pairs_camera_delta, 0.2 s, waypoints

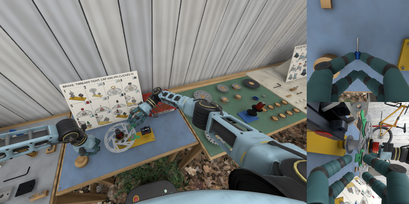R -116 114 607, -67 72 -17, -24 -43 -87, 17, tips 19 -17 131, 19 16 131, -19 15 131, -19 -15 131. L -311 249 563, 0 65 76, 95 -24 21, 5, tips 19 10 131, 19 -11 131, -19 -5 130, -19 5 130. Base. Camera 1403, 0 -65 -76

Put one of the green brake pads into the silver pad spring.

R: position x=+1 y=-1 z=+1 grip=-1 thumb thumb_x=+0 thumb_y=+0 thumb_z=+0 index index_x=+0 index_y=+1 index_z=+0 middle middle_x=+0 middle_y=+0 middle_z=+0 ring ring_x=+0 ring_y=-1 ring_z=+0 | L: position x=+0 y=+0 z=+0 grip=-5 thumb thumb_x=+0 thumb_y=-16 thumb_z=-8 index index_x=-2 index_y=+26 index_z=-15 middle middle_x=+0 middle_y=+19 middle_z=-11 ring ring_x=+0 ring_y=-18 ring_z=-11 | base forward=+0 left=+0 turn_left=+0.0
